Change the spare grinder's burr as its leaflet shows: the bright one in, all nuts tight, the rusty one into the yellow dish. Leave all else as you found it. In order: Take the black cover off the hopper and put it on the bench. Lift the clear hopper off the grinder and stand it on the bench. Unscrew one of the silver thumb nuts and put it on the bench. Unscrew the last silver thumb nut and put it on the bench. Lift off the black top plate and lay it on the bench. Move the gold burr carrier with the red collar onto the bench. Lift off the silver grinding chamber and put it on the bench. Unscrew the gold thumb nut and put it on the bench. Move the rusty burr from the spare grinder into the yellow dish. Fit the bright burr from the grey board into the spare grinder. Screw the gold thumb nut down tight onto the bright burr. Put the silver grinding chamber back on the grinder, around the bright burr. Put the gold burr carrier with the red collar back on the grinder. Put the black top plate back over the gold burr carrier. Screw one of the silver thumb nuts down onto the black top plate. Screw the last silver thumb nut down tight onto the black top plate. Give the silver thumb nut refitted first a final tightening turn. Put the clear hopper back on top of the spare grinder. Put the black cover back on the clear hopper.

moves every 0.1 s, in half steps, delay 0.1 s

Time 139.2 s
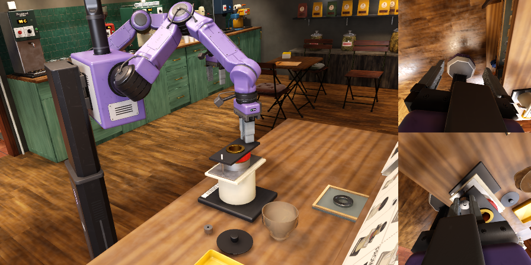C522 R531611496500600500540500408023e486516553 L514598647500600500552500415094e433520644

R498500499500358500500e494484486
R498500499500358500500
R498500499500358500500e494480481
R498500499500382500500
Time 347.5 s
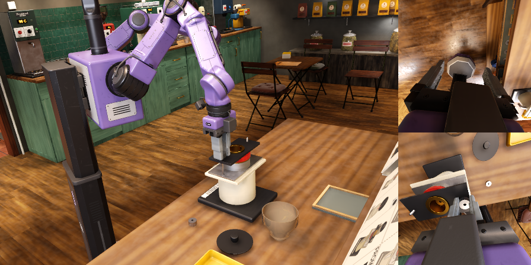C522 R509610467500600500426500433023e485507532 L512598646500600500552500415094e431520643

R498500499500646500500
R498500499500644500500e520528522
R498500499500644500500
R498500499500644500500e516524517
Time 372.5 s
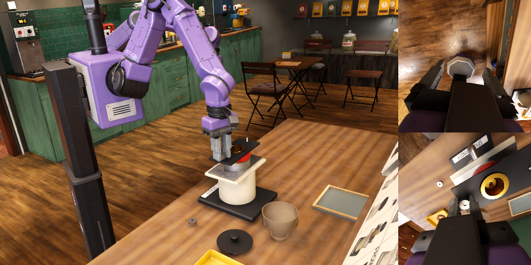C522 R509611467500600500585500553024e473497515 L512598646500600500552500415094e431520643

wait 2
R498500499500542500500e513508518
R498500499500584500500
R498500499500618500500e535520545
R498500499500632500500
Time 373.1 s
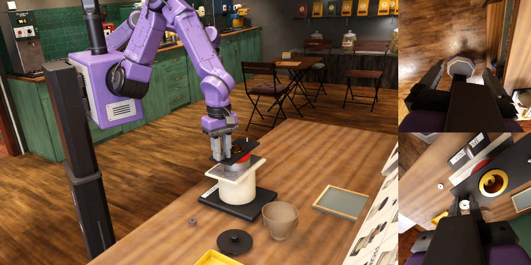C522 R509611467500600500592500538023e475498517 L512598646500600500552500415094e431520643

R498500499500636500500e538526547
R498500499500638500500
R498500499500638500500
R498500499500638500500e531530539
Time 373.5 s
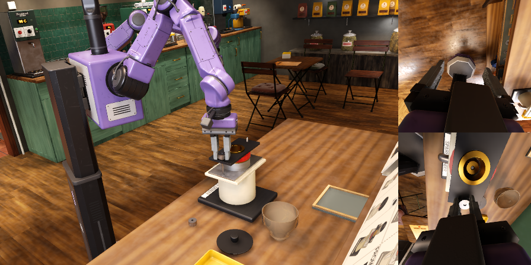C522 R509611467500600500594500466023e480501525 L512598646500600500552500415094e431520643

R498500499500638500500
R498500499500638500500
R498500499500638500500e525528529
R498500499502638501500
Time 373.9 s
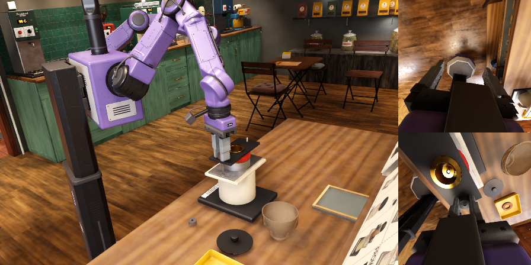C522 R509611467501600500545500411023e485506530 L512598646500600500552500415094e431520643

R498500499502638501500e525528526
R498500499502638501500
R498500499502636501500
R498500499502636501500e518524518
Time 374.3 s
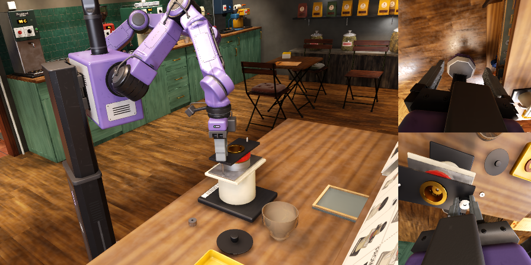C522 R509611467501600500470500405023e488510534 L512598646500600500552500415094e431520643

R498500499502636501500
R498500499502638501500
R498500499502638501500e513520514
R498500499502638501500
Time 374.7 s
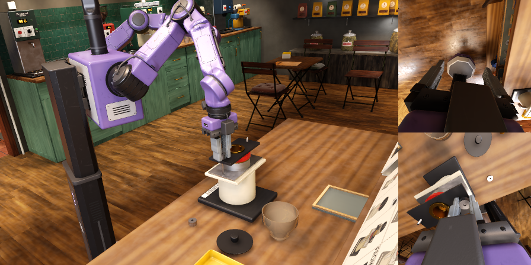C522 R509611467500600500413500451023e490513537 L512598646500600500552500415094e431520643

R498500499500636500500
R498500499500636500500e511516510
R498500499500636500500
R498500499500630500500e509516509
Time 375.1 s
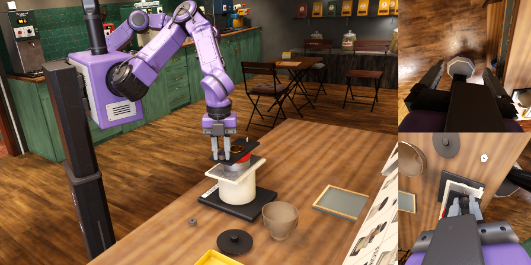C522 R509611467500600500403500525023e492516539 L512598646500600500552500415094e431520643

R498500499500596500500
hold
hold
hold
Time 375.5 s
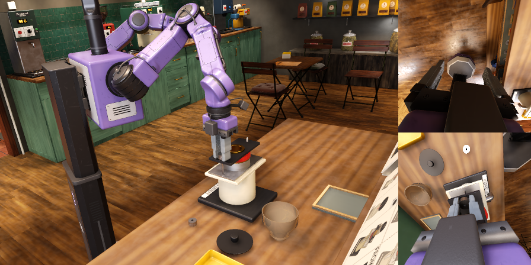C522 R509611467500600500433500574023e493517540 L512598646500600500552500415094e431520643

hold
hold
R498498499500500500514
hold
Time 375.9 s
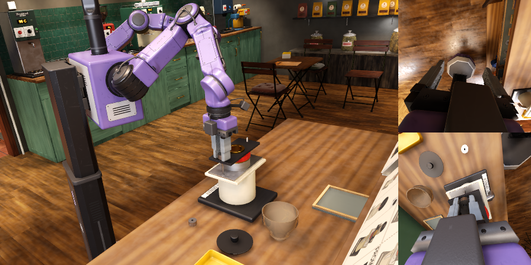C522 R509611467500600500435500576023e493518540 L512598646500600500552500415094e431520643

hold
R500500500
hold
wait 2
R500480500
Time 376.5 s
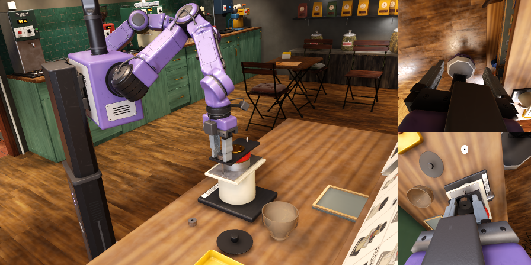C522 R509611467500600500435500576037e493518540 L512598646500600500552500415094e431520643

R498462499500498500500
R495446497500490500500
R487444495500478500500e480480508
R482460491500466500500e486484502
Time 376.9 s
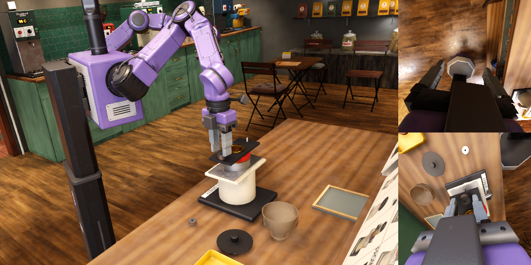C522 R508605467500600500433500574037e491516541 L512598646500600500552500415094e431520643

R477478488500458500500e491488495
R475494487502452501500e497490489
R475500487500450500500
R475500487500450500500
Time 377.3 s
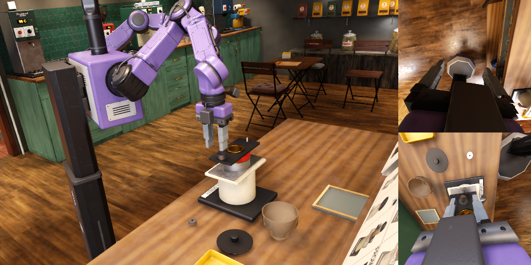C522 R505601465500600500418500557037e489513541 L512598646500600500552500415094e431520643

R475500487500450500500
R473500486500452500500
R474500484500452500500e498492486
R474502484499452502500
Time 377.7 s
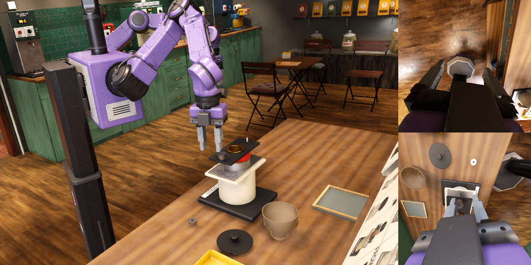C522 R501601463501600500405500532037e488511538 L512598646500600500552500415094e431520643

R475502487499450502500
R475510487500450500500
R475518487500450500500
R473534486500450500500
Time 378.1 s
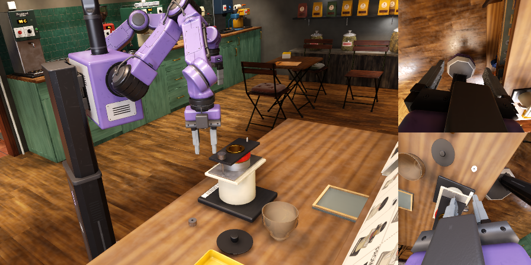C522 R497602461500600500400500505037e488510536 L512598646500600500552500415094e431520643

R475548487500450500500e513504466
R475558487500452500500e519508460
R475564487500452500500e520510457
R475566487500450500500
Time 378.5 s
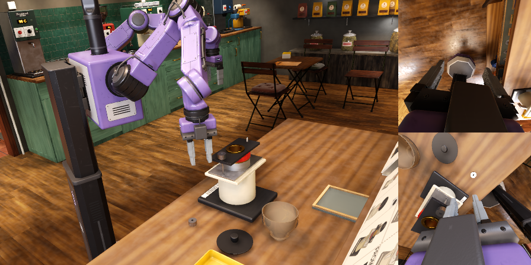C522 R493610459500600501403500477037e489510530 L512598646500600500552500415094e431520643

R473566486498450499500
R473572486498450499500
R473580486498450499500
R475598487500450500500e521530416
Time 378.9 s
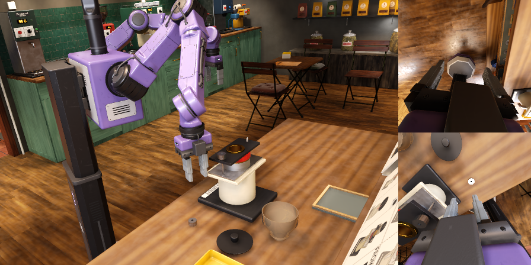C522 R489621456500600500413500451037e492511521 L512598646500600500552500415094e431520643

R475612487500452500500e522540406
R477618488499456502500
R479610489497460501500
R483588493498468499500
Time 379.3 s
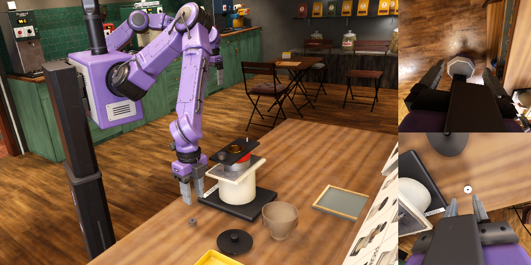C522 R485639454500600501428500430037e495517506 L512598646500600500552500415094e431520643

R487564495498478499500
R492536498500486500500
hold
R500506500
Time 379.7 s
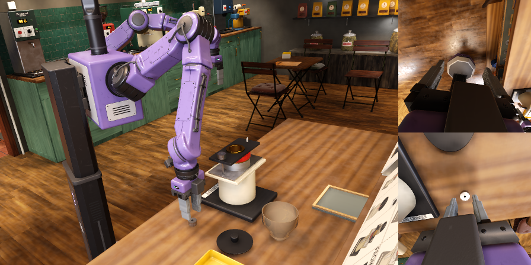C522 R483649453500600501438500422037e496522495 L512598646500600500552500415094e431520643

hold
hold
hold
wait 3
R501510498
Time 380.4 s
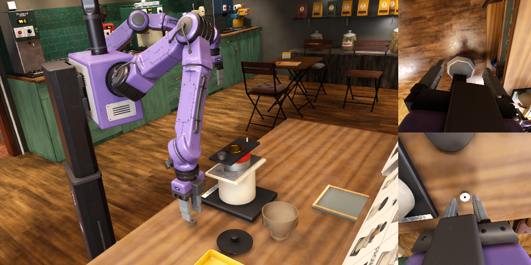C522 R483650453500600500438500421037e496523494 L512598646500600500552500415094e431520643

R499520497500502500500
R499532497
R498536499
R500534500
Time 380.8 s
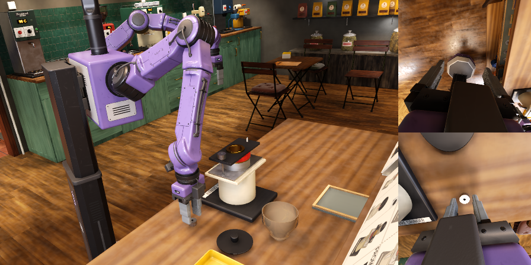C522 R483653453500600501438500422037e496524492 L512598646500600500552500415094e431520643

R500528500e505520482
R500518500
hold
hold
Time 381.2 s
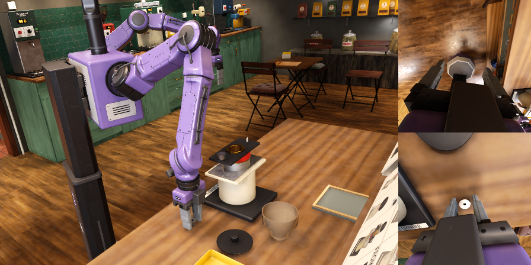C522 R483657453500600501438500422037e497528489 L512598646500600500552500415094e431520643

hold
hold
R500500500500500500463
hold
hold
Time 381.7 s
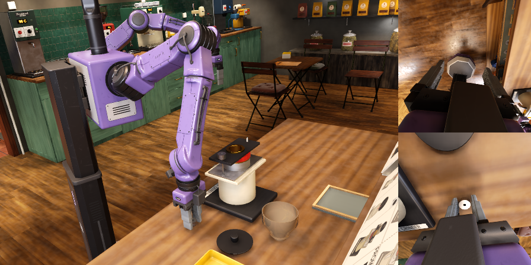C522 R483657453500600501438500422023e497528489 L512598646500600500552500415094e431520643

hold
R499492502
R499478502
R500466500
R500462500
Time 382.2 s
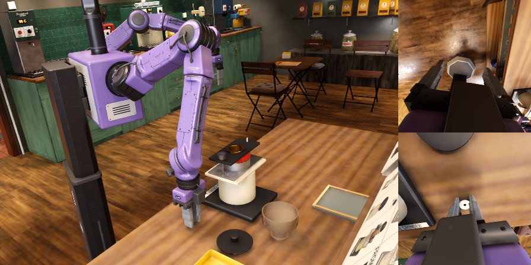C522 R483656453500600500438500422023e497527490 L512598646500600500552500415094e431520643

R499470502
hold
hold
R500498500
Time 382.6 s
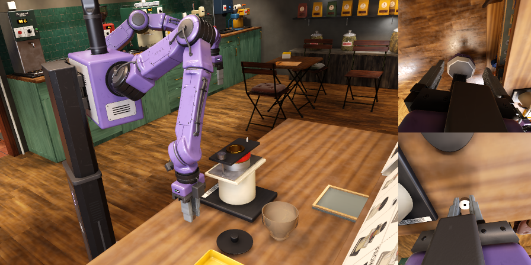C522 R483651453500600500438500422023e496524493 L512598646500600500552500415094e431520643

hold
hold
R503476504498498499500
R506452505498494499500
R511416510500490500500
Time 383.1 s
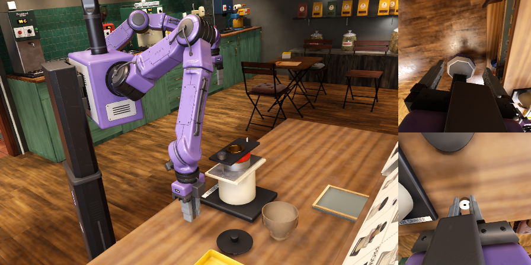C522 R483651453500600500438500422023e496524494 L512598646500600500552500415094e431520643

R514392512500488500500e488448593
R516374517500486500500e481444610
R519366519500484500500e472446614
R525364525502478501500e464450617
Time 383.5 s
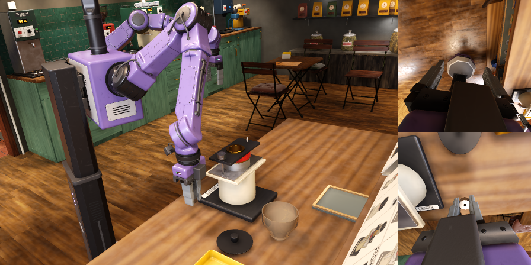C522 R486636454500600500443500418023e494515507 L512598646500600500552500415094e431520643

R532368530502470501500e457456613
R541378537502462501500e452464606
R548392546502458501500e450470596
R554414548502454501500e454478580
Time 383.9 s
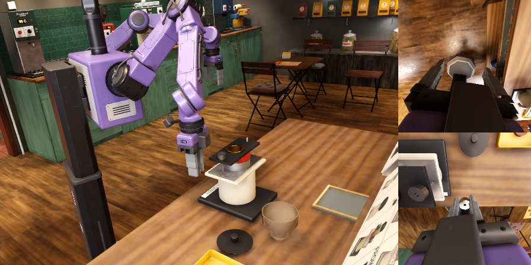C522 R490614459501600500455500410023e488508525 L512598646500600500552500415094e431520643

R555436551502452501500e460486563
R557460550502450501500
R557478550500450500500
R557490550500450500500
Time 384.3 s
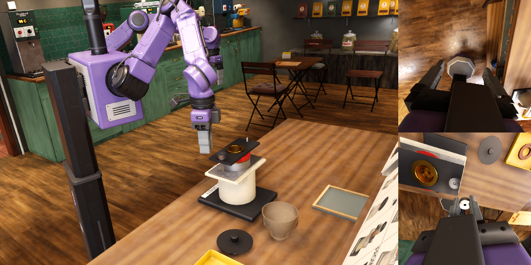C522 R499602467500600500480500402023e481505537 L512598646500600500552500415094e431520643

R557496550500450500500
R557500550501452498500e491500522
R556502552501452498500e493502521
R557504550501452498500e497504519
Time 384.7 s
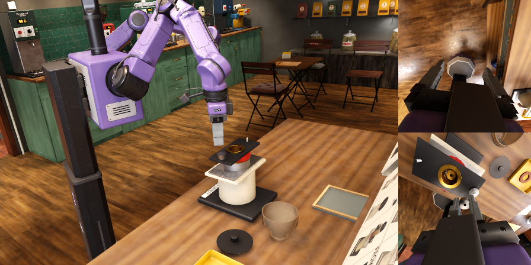C522 R508601475500600500508500400023e478504541 L512598646500600500552500415094e431520643

R557506550500450500500
R555506549500450500500
R555508551500450500500
R555508551501452498500
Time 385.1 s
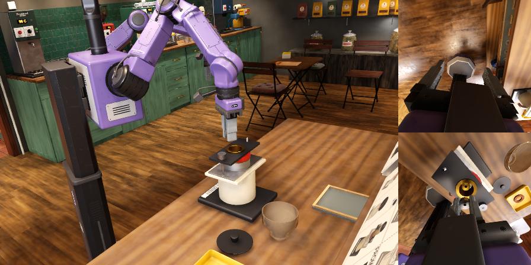C522 R517602483500600500534500406023e478505544 L512598646500600500552500415094e431520643

R555508551501452498500e504508509
R553506546501456498500
R546506542500460500500
R537504533500468500500
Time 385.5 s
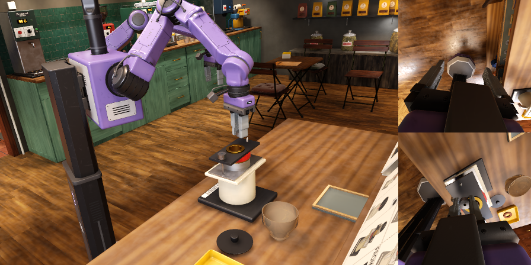C522 R526604491500600500558500419023e479506546 L512598646500600500552500415094e431520643

R526502523500476500500
R515500515
hold
hold
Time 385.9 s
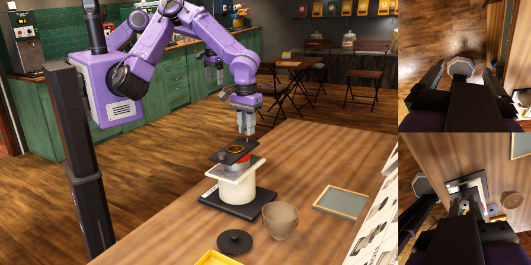C522 R531604495500600500570500428023e479507546 L512598646500600500552500415094e431520643

R500500500
hold
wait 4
R500506500
R500514500
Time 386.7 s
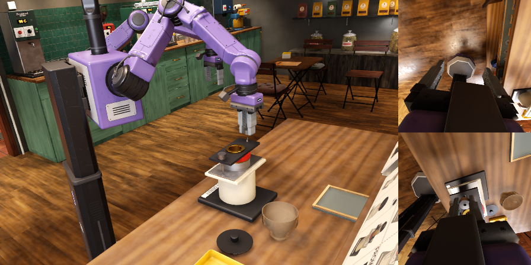C522 R532604496500600500570500429023e479507546 L512598646500600500552500415094e431520643

R500522500
R500524500
R500526500
R500522500
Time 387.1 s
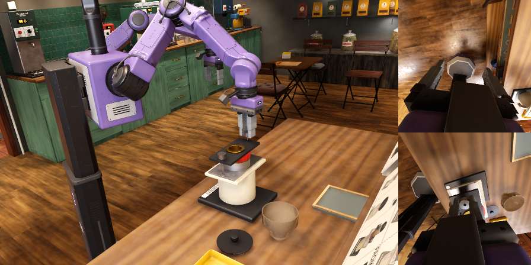C522 R532607496500600500570500429023e481508545 L512598646500600500552500415094e431520643

R500516500
hold
hold
hold
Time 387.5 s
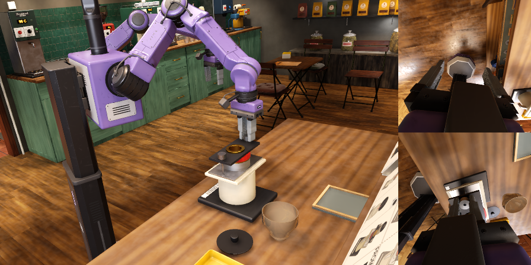C522 R531610496500600500570500429023e482508545 L512598646500600500552500415094e431520643

R500504500501542498500e504512513
R502504501501586498500
R500504500500620500500
R500504500500634500500e509524525
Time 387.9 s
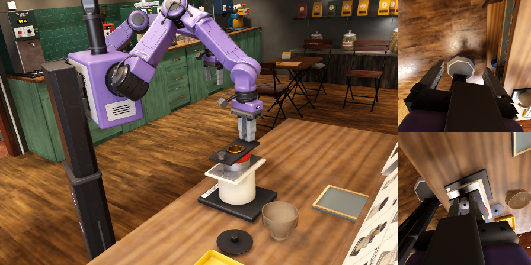C522 R531610496500600500557500418023e482510546 L512598646500600500552500415094e431520643

R500504500500638500500
R500504500500640500500e509524525
R502504501500640500500
R501504503500640500500e508522520
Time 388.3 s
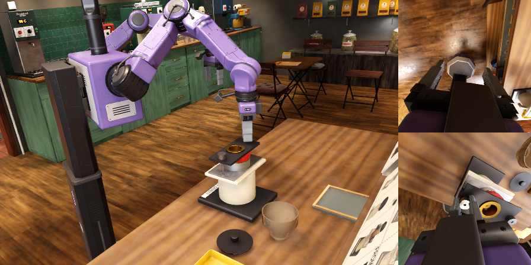C522 R531610496500600500486500401023e483513550 L512598646500600500552500415094e431520643

R501504503500640500500
R501504503500642500500e507520517
R501504503500642500500
R501504503500640500500e506518514
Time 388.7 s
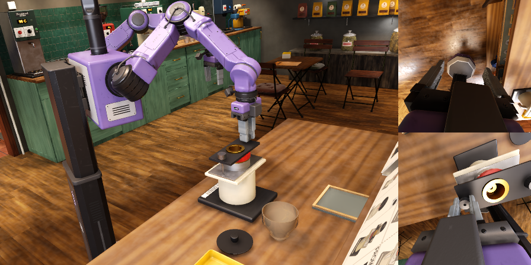C522 R531610495500600500421500439023e484516553 L512598646500600500552500415094e431520643

R501504503500640500500
R501504503500640500500e504518513
R501504503500640500500
R501504503500640500500e505516512
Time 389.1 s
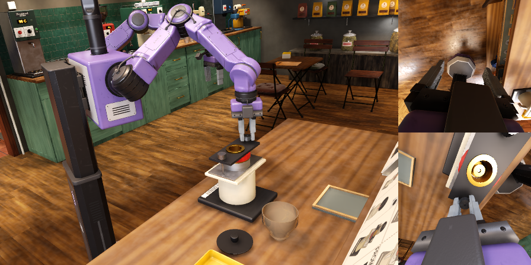C522 R531610495500600500401500512023e485518555 L511598646500600500552500415094e431520643

R503504504500640500500
R504504502500642500500e506514510
R504504502500642500500
R504504502500634500500e505512507
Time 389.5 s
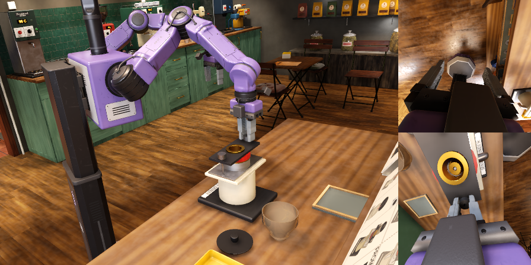C522 R531610495500600500437500578023e485520556 L511598646500600500552500415094e431520643

R504504502500598500500
R504504502500548500514
R504504502500480500500
R504504502500422500500e499498497
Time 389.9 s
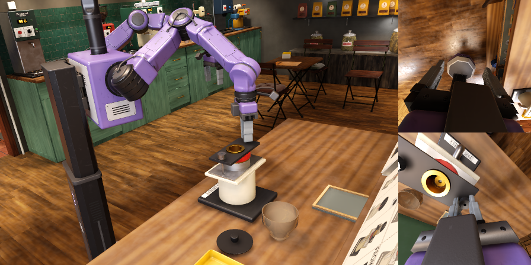C522 R531610496500600500491500600025e486521557 L511598646500600500552500415094e431520643

R500500500500384500500
R498498499500368500500e498494495
R498498499500362500500
R500500500500360500500e499492493
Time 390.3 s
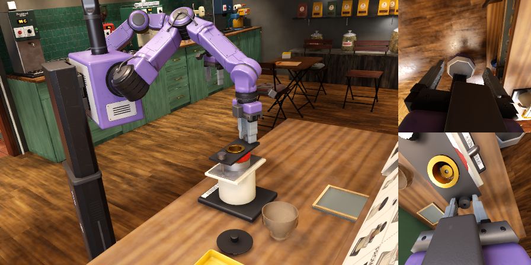C522 R532611496500600500443500582037e486520557 L512598646500600500552500415094e431520643

R500500500500360500500
R500500500500360500500e497492492
R500500500500360500500
R499500502500360500500e498490490
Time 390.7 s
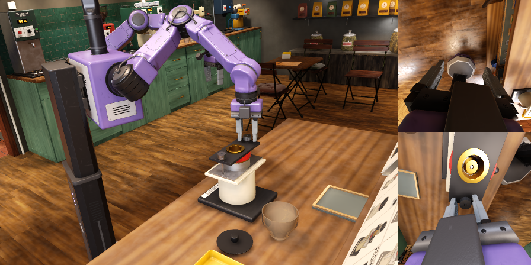C522 R532611496500600500402500519037e485518555 L512598646500600500552500415094e431520643

R499500502500360500500
R500500500500360500500e498488487
R500500500500360500500
R500500500500360500500e496486487
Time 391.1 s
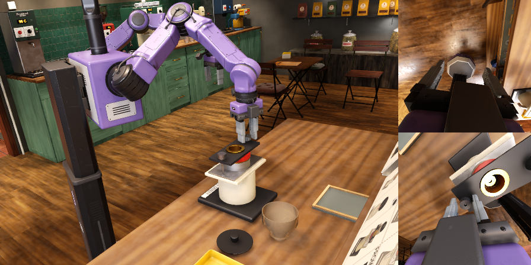C522 R532611496500600500417500445037e485516553 L512598646500600500552500415094e431520643

R500498500500360500500
R498498499500360500500e495484484
R500500500500360500500
R500500500500360500500e494482481
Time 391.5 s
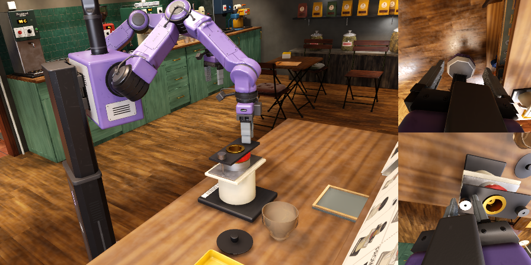C522 R532610496500600500479500402037e484513550 L512598646500600500552500415094e431520643

R500500500500360500500
R500500500500360500500e491480477
R500500500500360500500
R500500500498360499500e490478472
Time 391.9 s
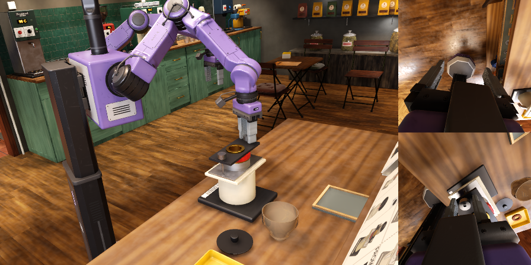C522 R532611496500600501554501416037e483510547 L512598646500600500552500415094e431520643

R500498500498360499500
R497500501500362500500e490476468
R497500501500362500500
R500500500500368500500e490478463
